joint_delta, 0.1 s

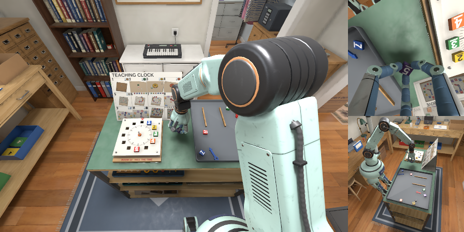R joints -21 30 103 -1 42 -17, 457 182 103, -1 2 -100, 79 61 0, 24, tips 0 -17 145, 19 10 146, -18 10 147. Torso joints 304. Base. Head 0 50. Camera 47 210 702, 64 0 -77, 0 -100 0

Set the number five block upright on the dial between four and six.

R433503499504502389485t500505498i487496495m513496494 E500500
